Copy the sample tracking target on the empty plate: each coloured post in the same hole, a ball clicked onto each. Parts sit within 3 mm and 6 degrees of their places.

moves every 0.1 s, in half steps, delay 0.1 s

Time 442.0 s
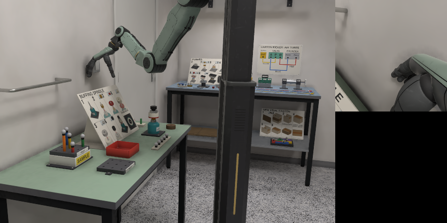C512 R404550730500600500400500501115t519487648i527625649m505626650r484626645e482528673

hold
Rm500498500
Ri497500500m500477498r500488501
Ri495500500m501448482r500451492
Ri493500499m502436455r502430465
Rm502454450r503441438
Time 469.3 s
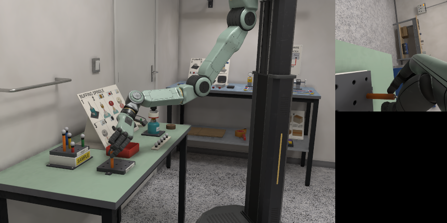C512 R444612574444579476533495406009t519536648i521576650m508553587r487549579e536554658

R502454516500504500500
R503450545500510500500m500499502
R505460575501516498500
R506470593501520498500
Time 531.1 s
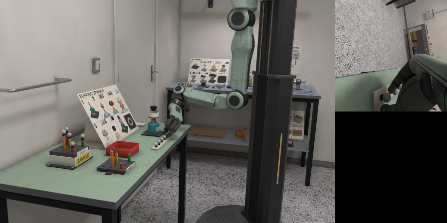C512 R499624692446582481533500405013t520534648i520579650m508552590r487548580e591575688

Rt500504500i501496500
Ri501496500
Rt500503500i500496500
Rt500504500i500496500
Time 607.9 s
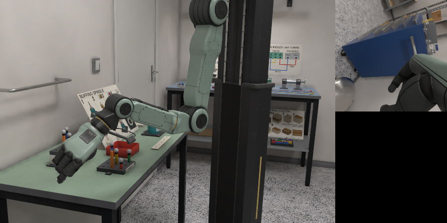C512 R423602491445581521465500406017t519531649i520581650m508552590r487549580e523574564

R477512549501538503500
R477512549501538503500
R477512549503538502500
R477512549504536501500
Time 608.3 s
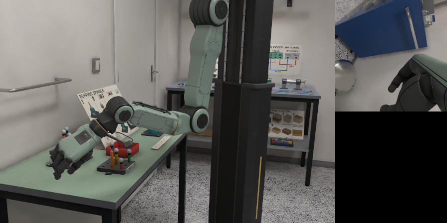C512 R418604502453580536439500421017t519531649i520581650m508552590r487549580e523574565

R477512549502536501500
R477512549502538501500
R476514551503538502500
R474514550503538502500
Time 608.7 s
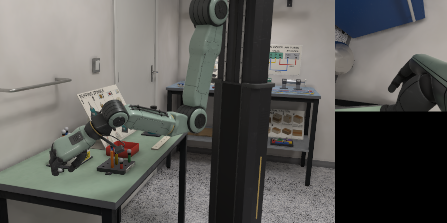C512 R414607514464580549420500441017t519531649i520581650m508552590r487549580e521573563

R474512550503538499500
R474510550503536499500
R476512551502536501500
R476512551502538501500
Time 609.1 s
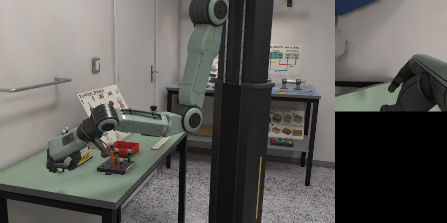C512 R409610526479579557406500466017t519531649i520581650m508552590r487549580e515572560

R476512551503538499500
R473512552503536499500
R473512552503536499500
R475512553502538501500
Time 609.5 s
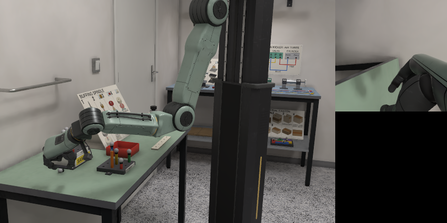C512 R404613538497578562400501494017t519531649i520581650m508552590r487549580e507569556

R475512553502536501500
R475512553503536499500
R475512553503536499500
R475512553502536501500
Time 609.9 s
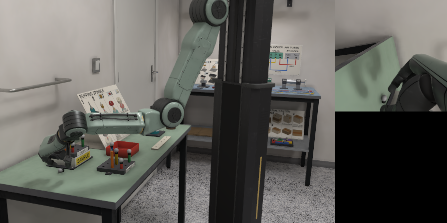C512 R399616550515578561403501522017t519531649i520581650m508552590r487549580e496565554

R475512553502536501500
R473510554501536498500
R475510553501536498500
R479510546502532501500
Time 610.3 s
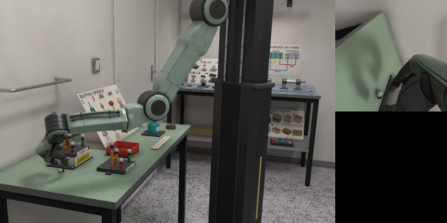C512 R395618562532577556413501549017t519531649i520581650m508552590r487549580e482557552

R483508537502524501500
R491504521500512500500
hold
R500500500500500500500
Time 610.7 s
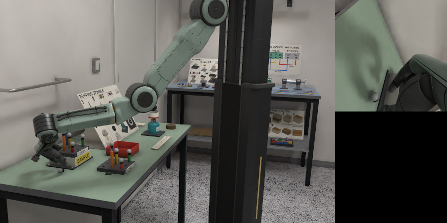C512 R393620567538577552419501559017t519531649i520581650m508552590r487549580e475552552

hold
hold
R501514498500492500500
R502528497500488500500
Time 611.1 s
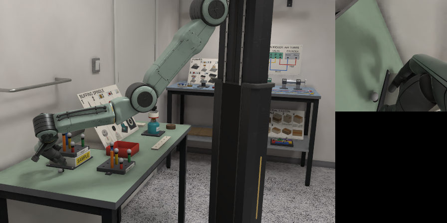C512 R393622567536576553417501556017t519531649i520581650m508552590r487549580e476552552

R504532498500492500500
R501526498
R498520499
R500516500
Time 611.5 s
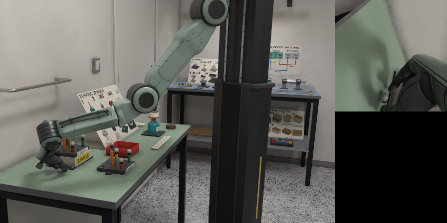C512 R393627567535576554416501554017t519531649i520581650m508552590r487549580e476552552

R501510498
hold
hold
Rt500502500
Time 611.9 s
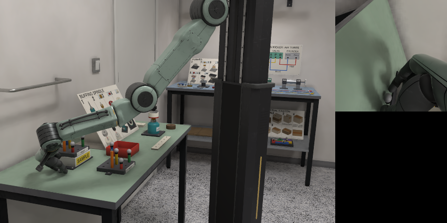C512 R393628566535576554416500554017t519531649i520582650m508552590r487549580e475552552

Rt500505500i500496500
R502502501t500505500
Rt500505500
Rt500504500i501495500
Rt500504500i501495500
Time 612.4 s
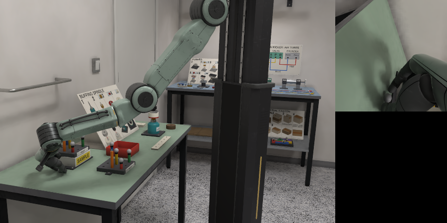C512 R393628566535577554416500554010t519537649i520580650m508552590r487549580e475552552

Rt500504500i501494500
Rt500504500i501493500
Rt500504500i501493500
Rt500504500i501492499
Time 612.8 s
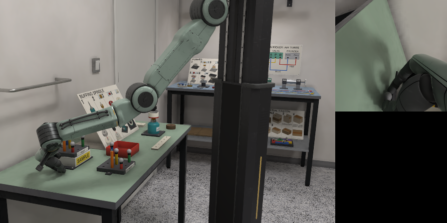C512 R393628566535577554416500554004t519541649i520577651m508552590r487549580e475552552

Rt500501500i501494499
Rt500504498i501491497m500500498r500500498
Rt501506498i502490497m500499496r500500496
R502498501t501508498i502490497
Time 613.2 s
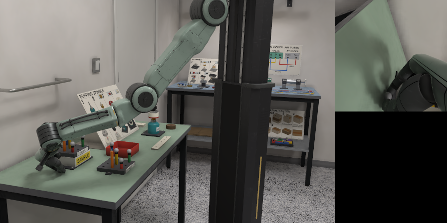C512 R393628566535577554416500554003t519541649i521574651m508552589r487549578e475552552

R502490501m500500496r500500496
R500482500t501506498i501493498m500500496r500500497
R500480500t501505499i500495499m500500496r500500497
R500480500m500501497r500501498
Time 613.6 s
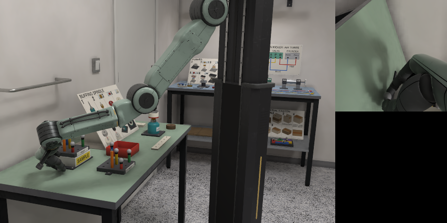C512 R393625566535577554416501554002t519541649i521573650m508552583r487549573e477553553

R500482500
Rr500501500
R500498500
hold
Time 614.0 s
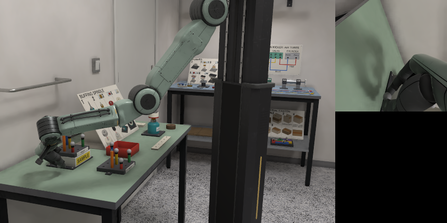C512 R393622566535577554416501554003t519541649i521573651m508553581r487550572e478554553

hold
R506494494491502506500
R513488487482506512500
R520486484476508515500
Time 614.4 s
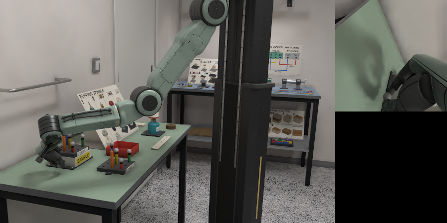C512 R394621565532582548417500556003t519541649i521573651m508553581r487550572e482557555

R521486483473508518500
R521488483472510520500t501507498i501494499m500500501
R521492483472510520500m500499500
R520494484472510520500t501508498i501493498m500500499r500500499
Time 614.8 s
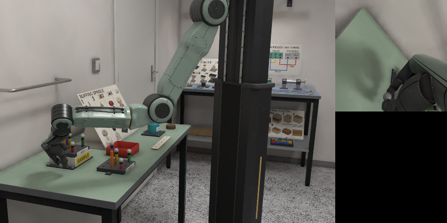C512 R398619560521594528421500561002t520542649i521574651m508553582r487550572e493564560

R520494484472510520500i501491498m500500498r500501498
R519496486473510523500t501507498i501493498m500501498
R519498486473508523500t501506498
R519500486474508521500
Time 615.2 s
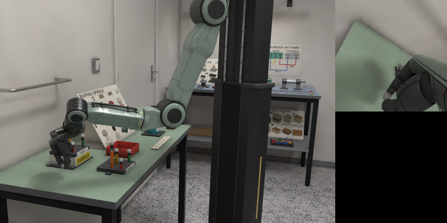C512 R402618555504600504426500567003t519541649i521573651m508554579r487551571e505570565

R518502488474510521500i501494498
R517504489475510524500t501506499i500495499m500499501
R517504489475508524500r500499501
R518506491475508524500m500499502
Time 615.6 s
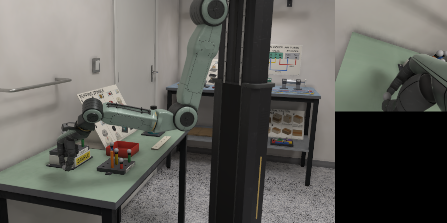C512 R405619552488598487430501571003t520542649i521574651m508553580r487551571e517573569

R516506491476510525500r500499502
R516508491478510526500
R516510491477508528500
R516512491477508528500
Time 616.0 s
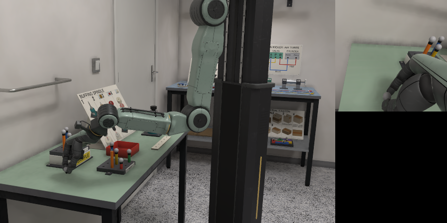C512 R407620549465589470435500576002t520542649i521574651m508552581r487550573e530575574

R513514492479508524500
R509524494485506516500
R507530497491504511500
R504522498
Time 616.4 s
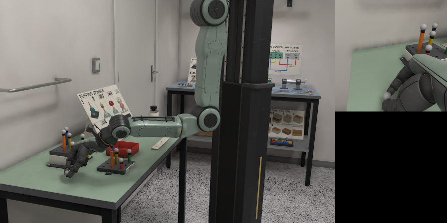C512 R409624548454581463438501579002t520542649i521574651m508552581r487550573e537575576

hold
hold
hold
R500504500
R501510498499500502500
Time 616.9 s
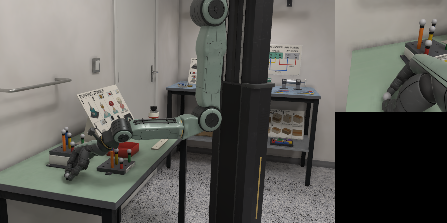C512 R409625547453580463439501579002t520542649i521574651m508552581r487550573e537575577

R501510498
R500508500
R499506502
R500504500
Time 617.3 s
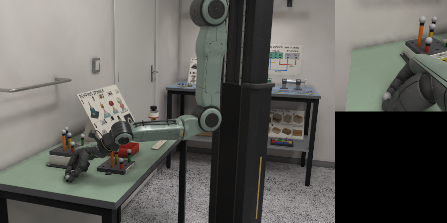C512 R409627547453580463439501579002t520542649i521574651m508552581r487550573e538575577

R500504500
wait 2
Rt500503499i500497499
Rt499500500i500499500
Rt500499500i500501500
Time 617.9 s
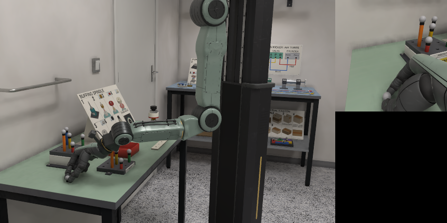C512 R409628547453580463439501579002t520542649i521574651m508552581r487550573e538575577

Rt500499500i500501500
Rt500499500i500501500
Rt500498500i500502500
Rt500494500i499506500
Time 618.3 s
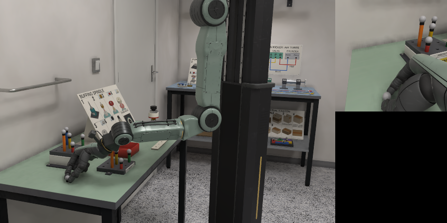C512 R409628547453580463439501579004t521541649i521575651m508552582r487550573e538575577

Rt499490500i499509499m500500503r500499503
Rt498490500m500501504r500499505
Rt498492499i499506499m500501504r500499505
Rt498494499m500500503r500500504
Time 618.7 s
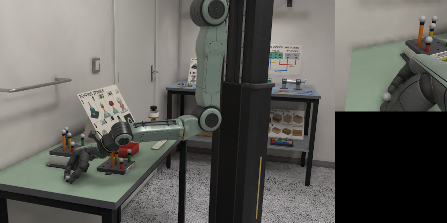C512 R409628547453580463439501579017t520532649i520583650m508553585r487548577e538575577

Rt498499499m500499504
Rt499507500i500495500m500499502r500501500
Rt500510499i501493499m500500497r500500496
Rm500500496
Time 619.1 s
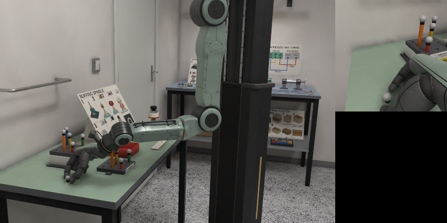C512 R409628547453580463439501579015t520533648i520581650m508552588r487549579e538575577

Rm500500496r500500497
Rm500500496r500500497
Rt499501500m500500496r500500497
Rm500500496r500500497
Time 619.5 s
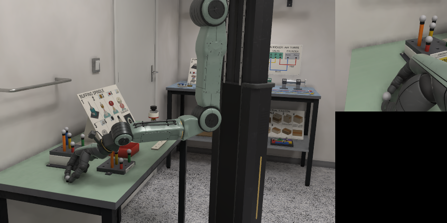C512 R409628547453580463439501579006t521539647i521576649m508552582r487549574e538575577

R500492500t499500500m500500499
R500476500t499496501i499502501m500500503r500500503
R500468500501496498500t500493501i499504501m500500506r500500507
R497474501503490495500t500492501i499504501r500500507
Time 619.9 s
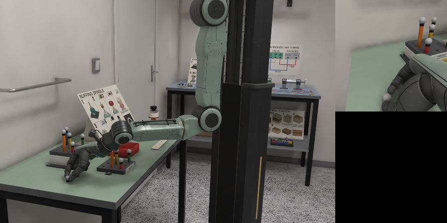C512 R409624547454580462438501578010t520536648i521579649m508552583r487549575e538575577

R496482499506482494500t500495501
R496490499507476493500m499500503
R496494499508474491500
R497496501511474491500m500500503
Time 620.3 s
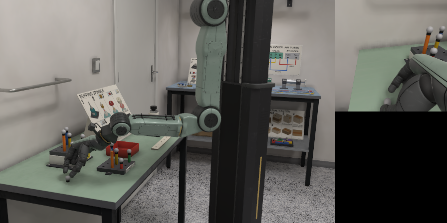C512 R409621547465585460426501567017t520531649i520581650m508552587r487549579e536575576

R497496501511474491500
R496496499510472492500
R496498499512472493500
R496498499512474493500
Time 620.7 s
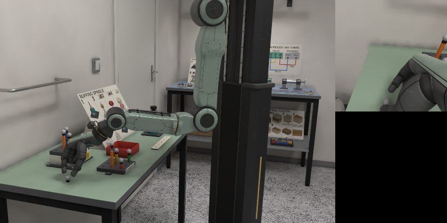C512 R408621547479590462413501550017t520531649i520581650m508552589r487549579e533575575

R497498498512474493500
R497500498512474496500
R497500498512474496500
R498500499512474496500
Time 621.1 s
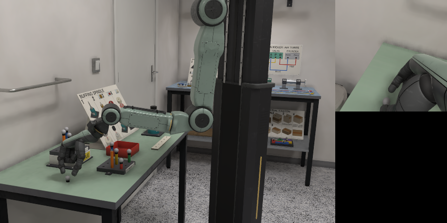C512 R408621547490594467405500532017t520531649i520581650m508552589r487549579e529575575

R498498499512474496500
R497498498512474496500
R497500498513474499500
R498500499513476499500
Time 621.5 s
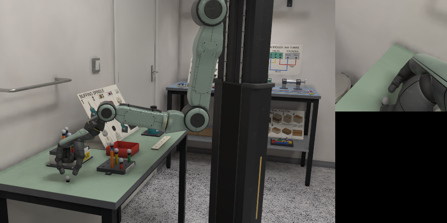C512 R408621547497597476401500512017t520531649i520581650m508552589r487549579e525575574

R499498497513476499500
R499498497512476501500
R499500497512474501500
R499500497512474501500
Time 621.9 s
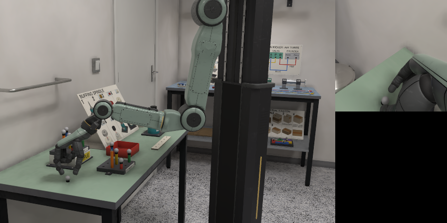C512 R408621547501599484400500495017t520531649i520581650m508552589r487549579e522574574

R498500496513476502500
R499500497513476502500
R499498497512474503500
R499498497512474503500
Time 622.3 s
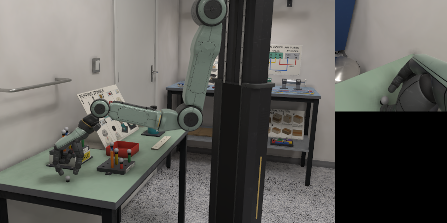C512 R408621546502600494403501476017t520531649i520581650m508552589r487549579e519574574

R499498497511474505500
R499498497511474505500
R501500498511474505500
R502500497511474505500
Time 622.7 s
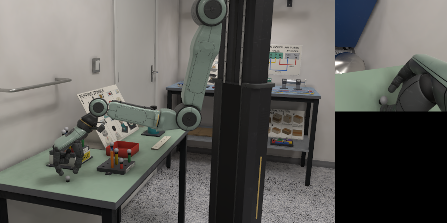C512 R407621546498600504410500457017t520531649i520581650m508552589r487549579e518574574

R501500498512474508500
R501498498512472508500
R502498497510472507500
R501498498509472508500
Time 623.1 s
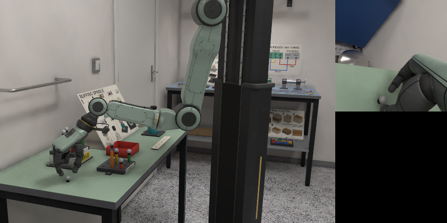C512 R408620546490599512423500437017t520531649i520581650m508552589r487549579e518574574

R503500499509472511500
R503500499509472511500
R503500499509472511500
R501500498509470511500
